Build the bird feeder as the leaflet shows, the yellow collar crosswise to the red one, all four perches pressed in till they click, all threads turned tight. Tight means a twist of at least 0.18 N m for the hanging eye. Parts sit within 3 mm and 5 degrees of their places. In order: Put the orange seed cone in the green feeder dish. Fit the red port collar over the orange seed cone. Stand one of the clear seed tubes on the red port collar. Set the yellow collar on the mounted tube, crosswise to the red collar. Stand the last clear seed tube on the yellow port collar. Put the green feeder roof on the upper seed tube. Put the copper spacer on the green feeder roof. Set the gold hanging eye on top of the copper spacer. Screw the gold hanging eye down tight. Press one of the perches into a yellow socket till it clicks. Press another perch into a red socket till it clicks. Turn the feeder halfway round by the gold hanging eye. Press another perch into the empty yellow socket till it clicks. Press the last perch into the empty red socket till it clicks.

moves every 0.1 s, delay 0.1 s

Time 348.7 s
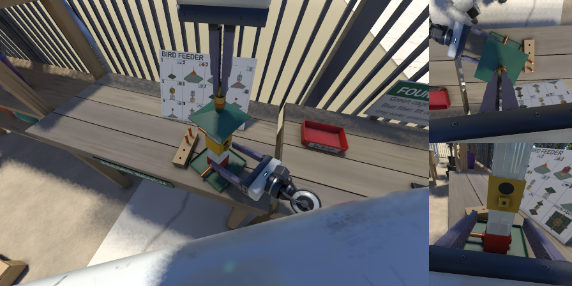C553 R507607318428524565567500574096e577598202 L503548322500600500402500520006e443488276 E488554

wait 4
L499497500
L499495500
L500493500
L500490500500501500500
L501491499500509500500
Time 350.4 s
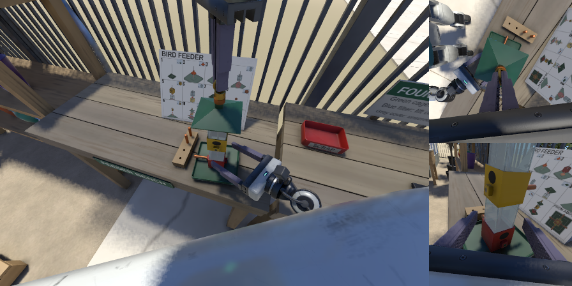C553 R507607318428524565567500574096e577598202 L503545322500600500470500595006e443492279 E488554

L500496499500545500500e499505502
L500496499500545500500e500505502
L501496499500545500500e500505502
L501496499500545500500e500504501
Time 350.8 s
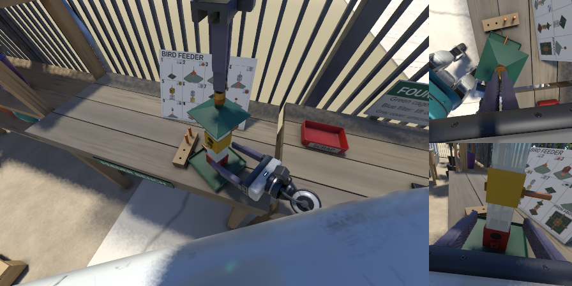C553 R507607318428524565567500574096e577598202 L503545322500600500530500596006e442495281 E488554

L500496499500546500500e500504501
L500496499500546500500e500505502
L500496499500545500500e500504502
L500496499500545500500e500504501
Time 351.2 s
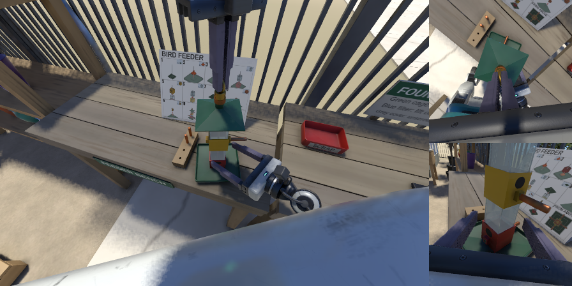C553 R507607318428524565567500574096e577598202 L503546322500600500589500546006e442498282 E488554

L500496499500544500500e500504501
L500495499500535500500e500500499
L500496499500525500500e500493496
L500498499500513500500e499493496
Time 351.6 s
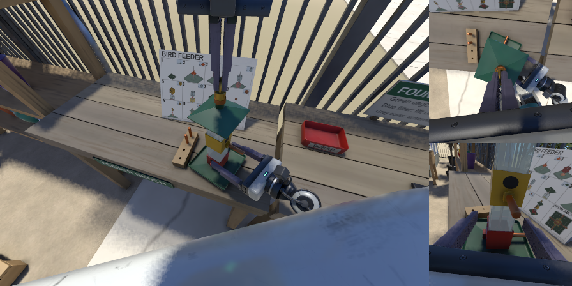C553 R507607318428524565567500574096e577598202 L503546322500600500599500489006e442500283 E488554

L500499500500504500500
L500500500
L500500499501500500500
L500499499
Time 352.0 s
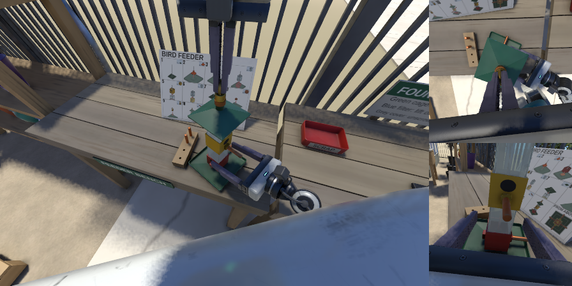C553 R507607318428524565567500574096e577598202 L503547322500600500598500481006e442499282 E488554

L500498499500500500500
L500497499
hold
hold
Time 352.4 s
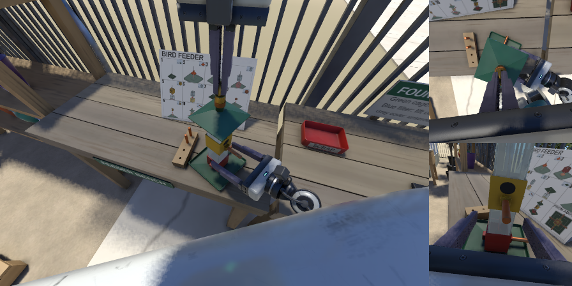C553 R507607318428524565567500574096e577598202 L503548322500600500598500481006e442499283 E488554

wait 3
L500496498
hold
L500496499500501500500
hold
hold
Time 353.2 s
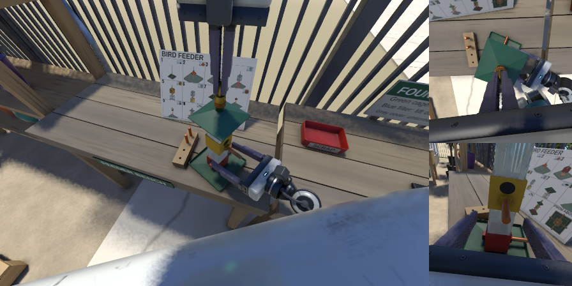C553 R507607318428524565567500574096e577598202 L503548322500600500598500481006e442499283 E488554

L500500499500500500539
hold
hold
hold
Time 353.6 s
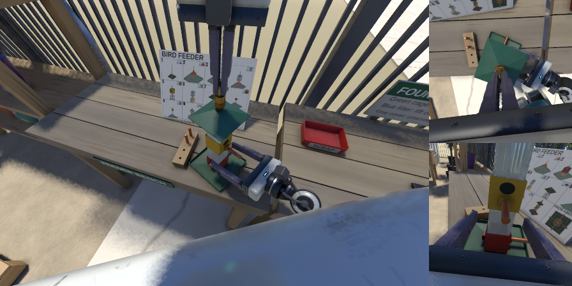C553 R507607318428524565567500574096e577598202 L503548322500600500598500481009e442500283 E488554

hold
hold
hold
hold
L500497500
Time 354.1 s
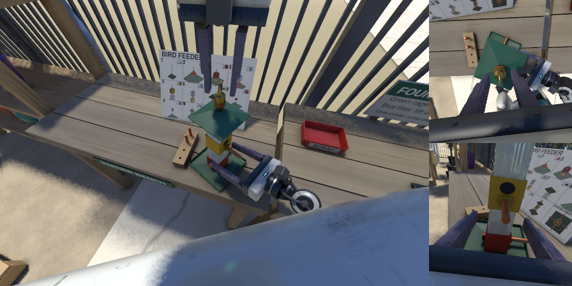C553 R507607318428524565567500574096e577598202 L503548322500600500598500481045e442499283 E488554

L500492500
L500485500
L499480501501500500500
L497478505502500499500e503487494
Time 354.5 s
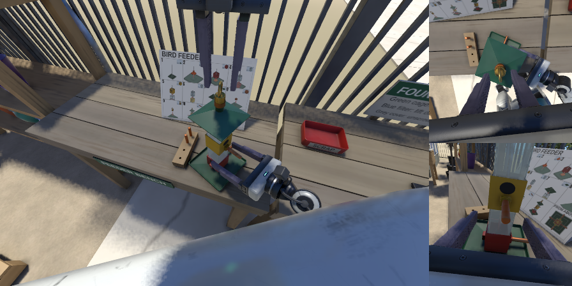C553 R507607318428524565567500574096e577598202 L503545322500600500598500481045e443498282 E488554

L494480510503500498488
L489489518505499497500
L485500526508499496500
L480513532510500495500
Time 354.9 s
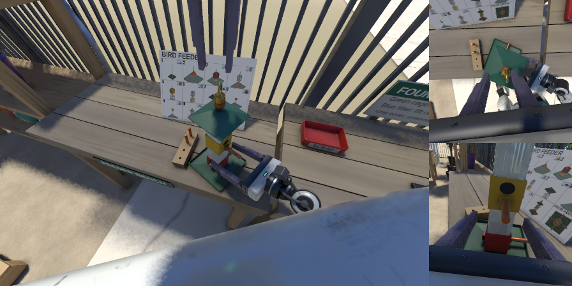C553 R507607318428524565567500574096e577598203 L499537328503600506598498481041e442495281 E488554

L476523534513501494500
L473530532515501493500e450517499
L473533527515501493500
L474536520516502494500
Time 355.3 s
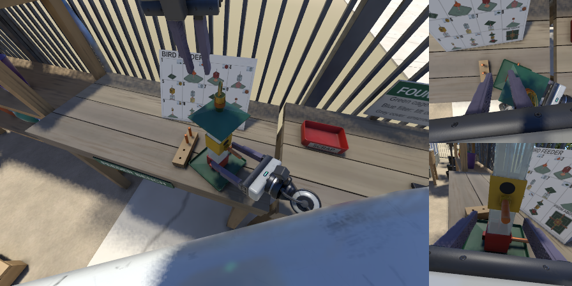C553 R507607318428524565567500574096e577598202 L488548342512596526598493479033e425500281 E488554

L475539513516504495500
L477542504516505496500
L479544497515505496500
L482544492514506496500e460529478
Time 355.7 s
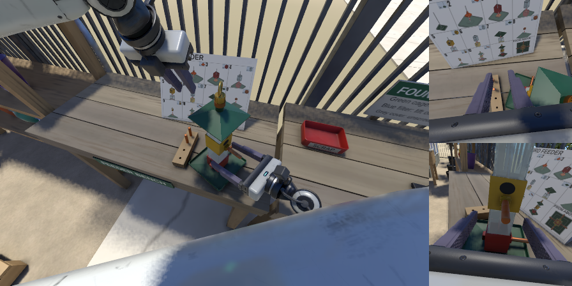C553 R507607318428524565567500574096e577598202 L478565346521586547596493472033e403513276 E488554

L484544488513507497500
L485545486512508498500
L486546485510508499500
L487545486509507499500
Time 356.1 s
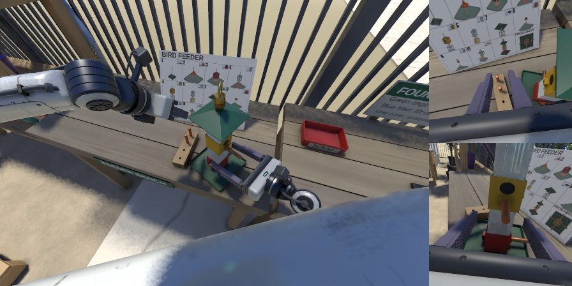C553 R507607318428524565567500574096e577598203 L470585341530574560592495460033e387527265 E488554

L489543487509507499500
L490538488507507499500
L491531491505506499500
L494521495504504499500
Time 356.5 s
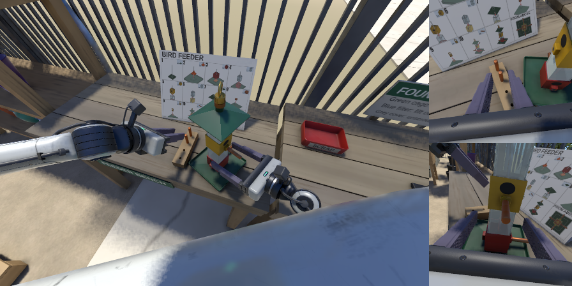C553 R507607318428524565567500574096e577598203 L466601335536567565588499452033e379540254 E488554

L496514497503502500500
L498506499501501500500
hold
hold
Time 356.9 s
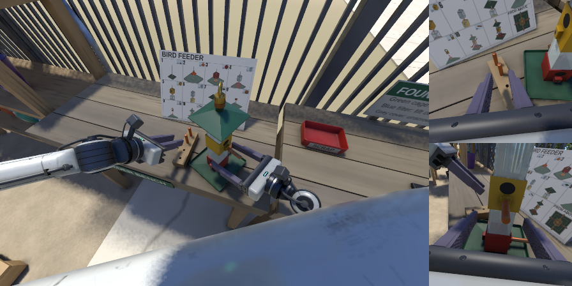C553 R507607318428524565567500574096e577598202 L464608334540564566585500448033e377545250 E488554

hold
hold
hold
L500500501
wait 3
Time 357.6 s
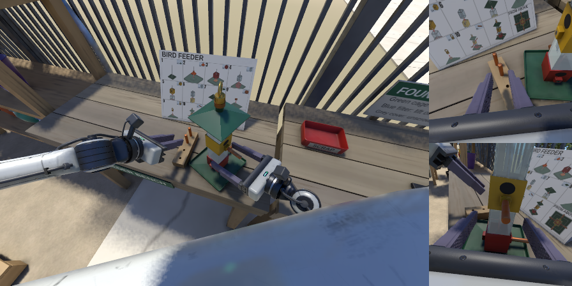C553 R507607318428524565567500574096e577598202 L464608334540564566585500448033e377545250 E488554

R498501502500500500488 L501502502
R496502504 L503504505
R493502507500499500500 L505507508
R491503510 L507510510
R490504511 L508513512
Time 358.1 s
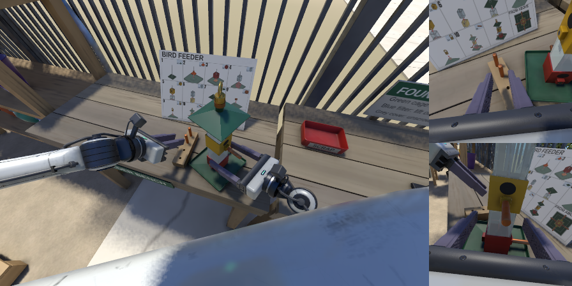C553 R505608320428524565567500574086e576599205 L466610336540564566585500448033e378546252 E488554

R490504510 L509514514
R492503507 L508512513
R495501504 L506510510
R498501502 L504507507
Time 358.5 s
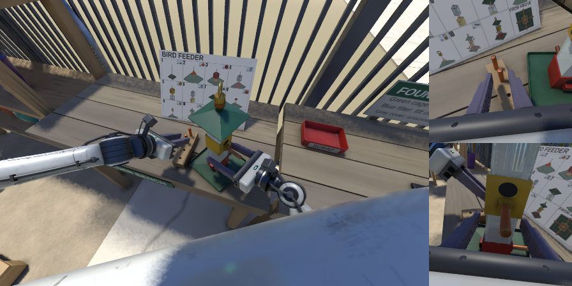C553 R501609324428524565567500575084e572602209 L469615342540564565585500448033e383549257 E488554

L503504504
L501502502
hold
L500500500
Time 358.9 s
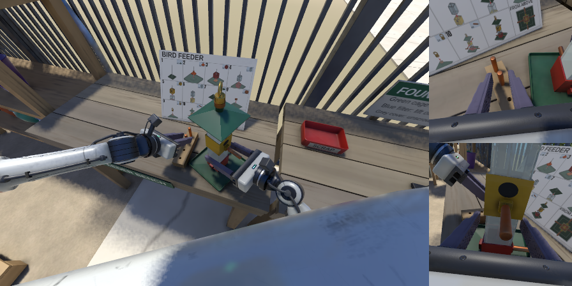C553 R500610324428524565567500575084e571602210 L470618344540564566585500448033e385551259 E488554

R500500500500500500463 L500500500500500500468
hold
hold
hold
hold
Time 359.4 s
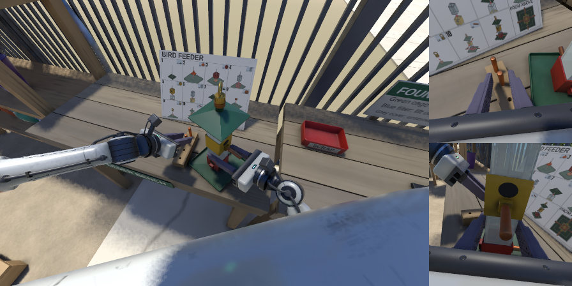C553 R500610324428524565567500575052e571602210 L470618344540564566585500448026e385551259 E488554

hold
R500500500500500500493
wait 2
L500498500
L500495500
L500492500
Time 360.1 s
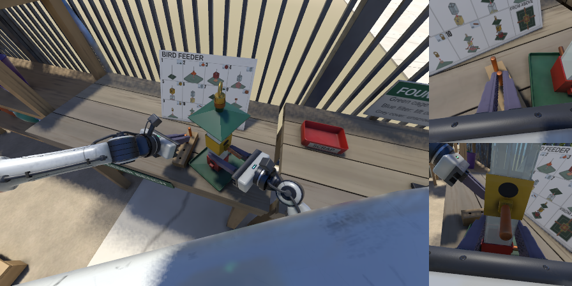C553 R500610324428524565567500575052e571602210 L470618344540564566585500448010e385551259 E488554

L500490500499499499500
L501488500496498498500
L502487500493498497500
L502489500490497495500
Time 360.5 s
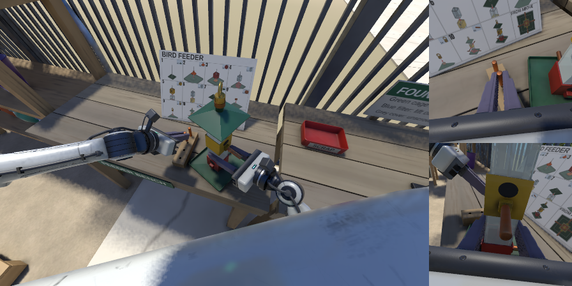C553 R500610324428524565567500575052e571602210 L470613344540565565586497449010e384547260 E488554

L502492500488495494500
L503494500486495493500
L504495500485495492500
L504496500484494492500
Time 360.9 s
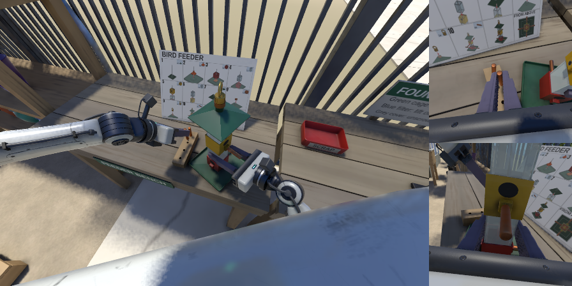C553 R500610324428524565567500575052e571602210 L472609344542572555588481457010e385540263 E488554

L504497499484494492500
L504496499485494492500
L504496499485494492500
L504496499484494492500
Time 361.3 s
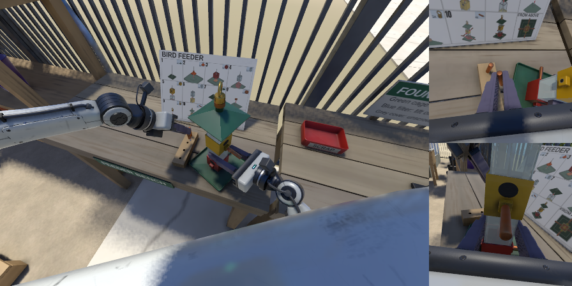C553 R500610324428524565567500575052e571602209 L473608344547577543588464469010e388536266 E488554

L504497499484494492500
L504497499485494492500
L505497499485494492500
L504497499485494492500
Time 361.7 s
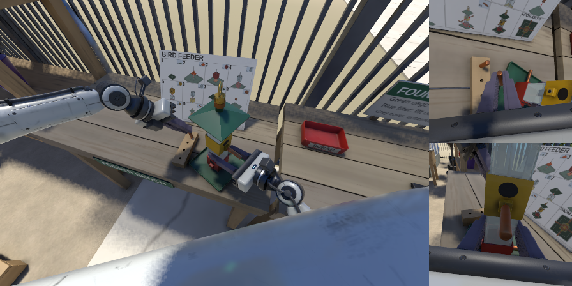C553 R500610324428524565567500575052e571602209 L475606343554579528584446490010e390538269 E488554

L504496499485494492500
L504495499485494491500
L504495499485494491500e508505506
L504494499484495492500
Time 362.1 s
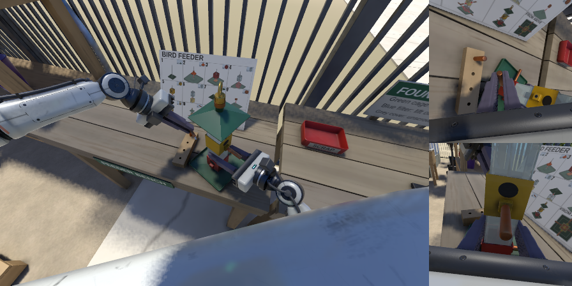C553 R500610324428524565567500575052e571602210 L477604343561577516577437509010e393542271 E488554

L504494500484495493500
L504493500485494492500
L504491500485494492500
L504490499485494492500
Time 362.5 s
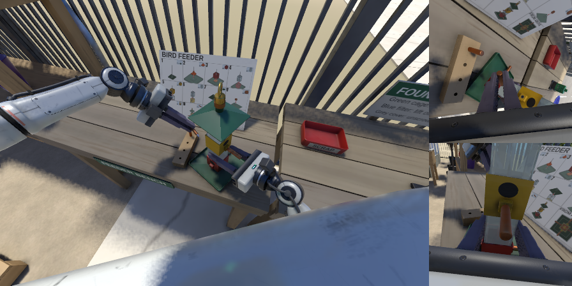C553 R500610324428524565567500575052e571602209 L479601343571570503565432533010e398544274 E488554

L505490498486495493500
L507491496488496494500
L509493495491496495500e502501502
L509496493494498497500e499498500
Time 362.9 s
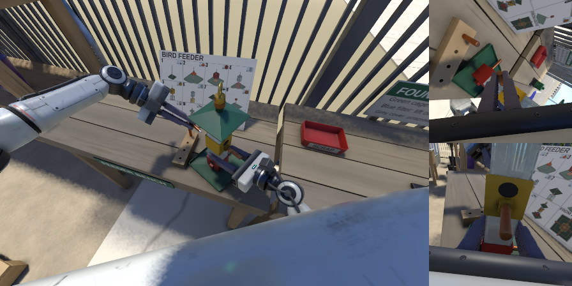C553 R500610324428524565567500575052e571602210 L481597342579561495555434552010e401546276 E488554

L508497492497499498500
L507498494
L505499496
L502500498
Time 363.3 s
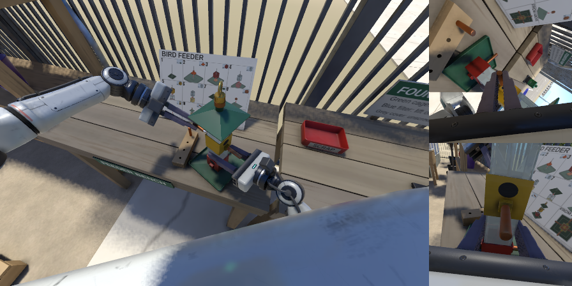C553 R500609324428524565567500575052e571602210 L485595339581558494551435557010e400545275 E488554

hold
hold
hold
L501500499
L503500498
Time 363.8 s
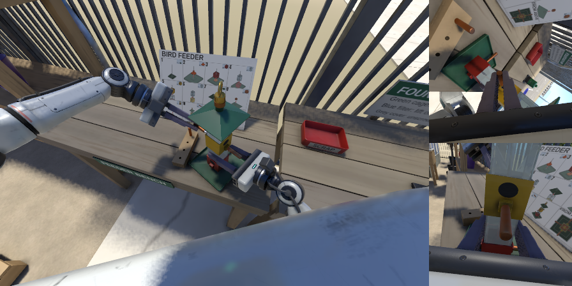C553 R500609324428524565567500575052e571602210 L485595338581558494551435557010e400546275 E488554

L504500497500499500500
L504500496
L503500496
L504500497
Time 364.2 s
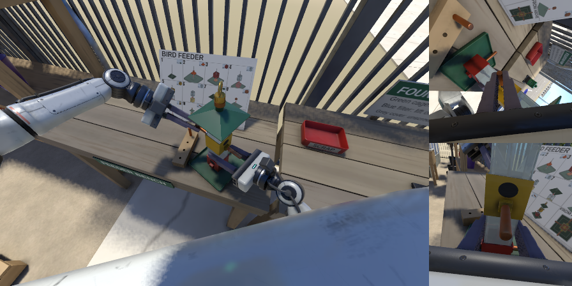C553 R500609324428524565567500575052e571602210 L487595337581558494550435557010e399546274 E488554

L504500496
L504500496
L504500496
L505500496
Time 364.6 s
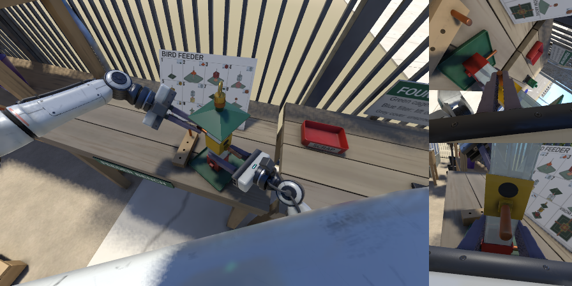C553 R500609324428524565567500575052e571602210 L489595336581558494551435557010e398546274 E488554

L503500497
hold
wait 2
L503500498
L505500496
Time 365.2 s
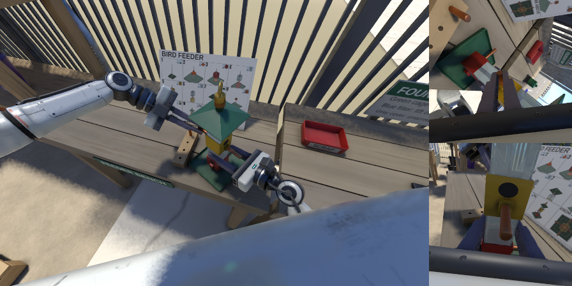C553 R500609324428524565567500575052e571602209 L489595335581558494550435557010e398546274 E488554

L507499494
L509500492
L511500491
L512500489
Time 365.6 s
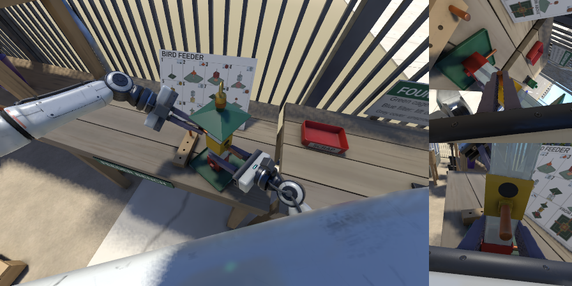C553 R501609324428524564567500575052e572602209 L490595334581559496550435557010e397546273 E488554

L513500488
L514501488
hold
R496500503500500500500 L512500489
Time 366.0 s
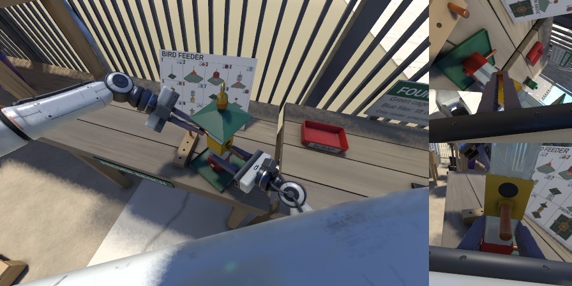C553 R501609324427524564566500575052e573602209 L491595334580560497550435557010e397545273 E488554

hold
hold
L504501496
L498502501497503498522
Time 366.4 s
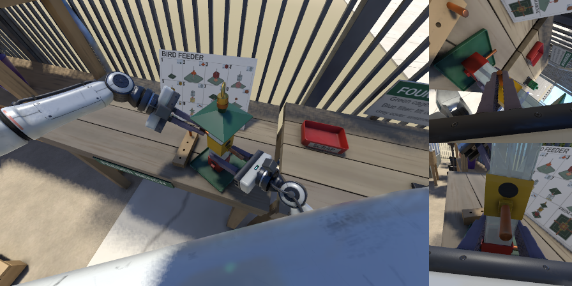C553 R501609323427524564566500575052e573602209 L491595333580560497551435557010e397545273 E488554

L498501502
hold
hold
L499500501
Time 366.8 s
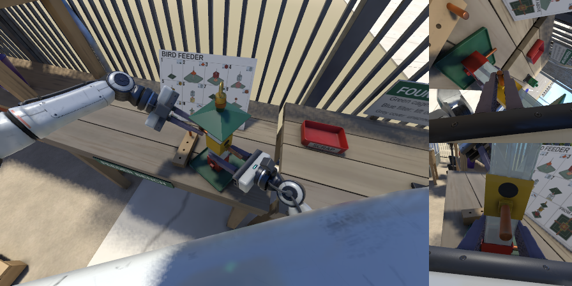C553 R500609324428524564567500575052e571602209 L490595334581559494551436557025e398546274 E488554

hold
hold
hold
L497499502
L492498504
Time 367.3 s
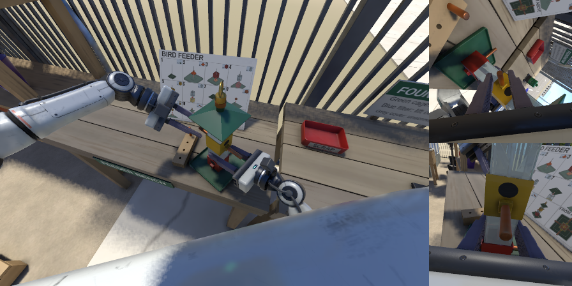C553 R500609324428524564567500575052e571602209 L490595334581558494551436557032e398547274 E488554

L487496506501500500500
L483495507502500501500
L481494506505500502500e492491497
L482495505508501504500
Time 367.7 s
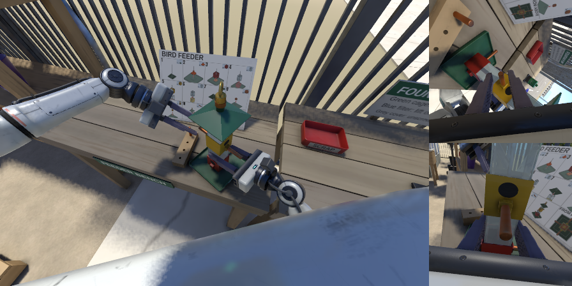C553 R500609324427524564566500575052e571602209 L485594336581559494551435556032e397546273 E488554

L485496501511502506500
L488497498513503508500
L490496497515503509500
L491495497515503510500
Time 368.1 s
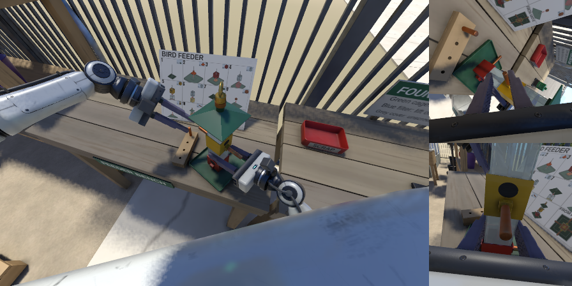C553 R500609324427524564566500575052e571602209 L478592337575566502559432544032e392541270 E488554

L492494497515503510500
L492494498515503510500e490480492
L493495499515503511500e491481493
L493495500515503511500e493485493
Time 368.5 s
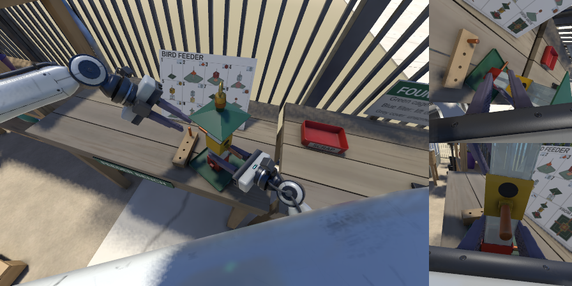C553 R500609324427524564566500575052e571602210 L475589336564575516571434526032e386534265 E488554

L494496500514503510500e495485494
L494498501514503510500e496487495
L495500502514504511500e497489496
L495501503515504511500
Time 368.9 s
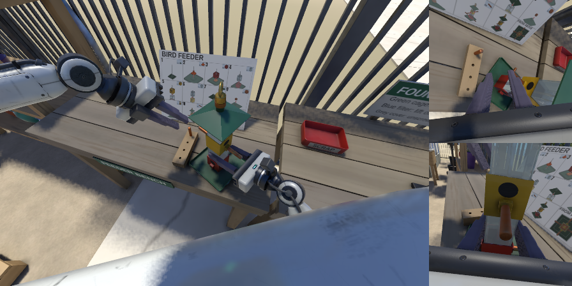C553 R500610324427524564566500575052e571602210 L472588336552580530582443509032e384528262 E488554

L495504503515503511500
L496506504514503511500
L496509505514503511500
L497512505514503511500
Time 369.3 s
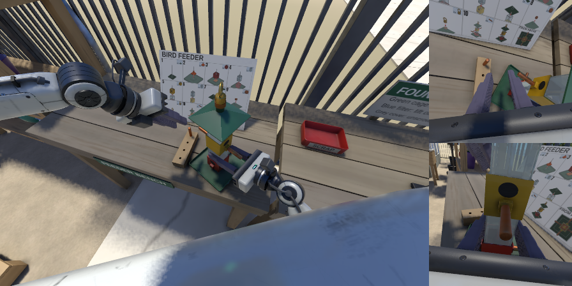C553 R500610324427524564566500575052e572602210 L470589337542580544589456494032e384525262 E488554

L498516505514504512500
L499518506515504512500
L499522506515504511500
L500523507514503511500
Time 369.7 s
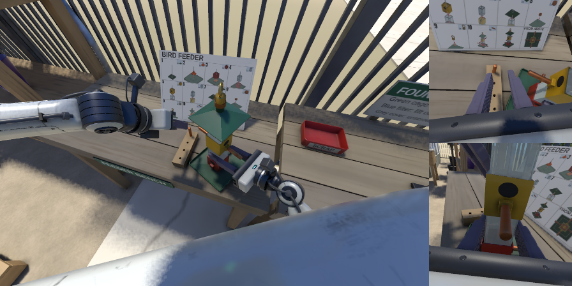C553 R500610324427524564566500575052e571602209 L469596339530574560595478480032e385528264 E488554

L500522506512503510500
L501519505510503508500
L500514504507502505500
L501509503505501503500
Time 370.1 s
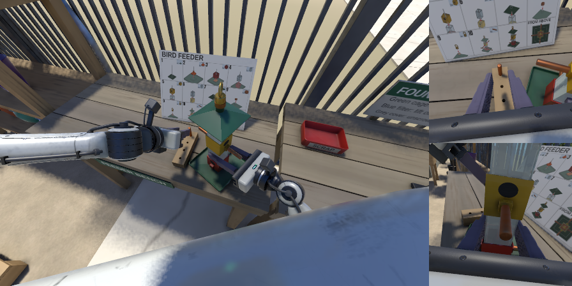C553 R500610324427524564566500575052e571602209 L469606341523566571596496473032e388538266 E488554

hold
hold
L499500500
hold
hold
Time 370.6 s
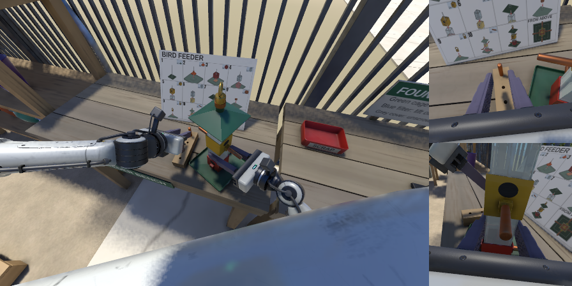C553 R500610324427524564566500575052e571602209 L470608342521564574596500472032e389541267 E488554

hold
hold
L499501500
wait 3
L501502502
L501504505
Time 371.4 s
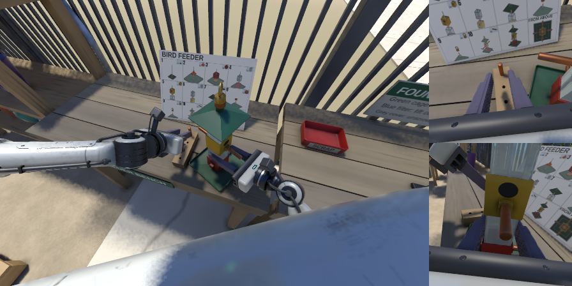C553 R500610324427524564566500575052e571602209 L469609342521564574596500472032e389541267 E488554

L503507508
L504510511
L505513514
L504514516
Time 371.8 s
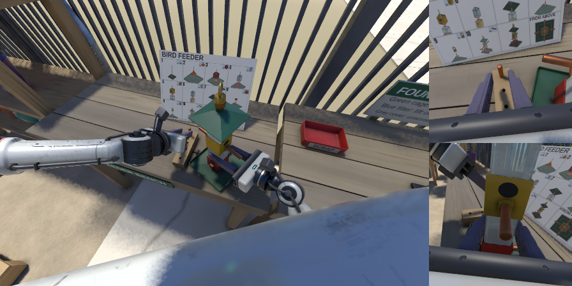C553 R500610324427524564566500575052e571602209 L471612346521564574596500472032e391542269 E488554

L505512514
L504510512
L502506508
L501504505
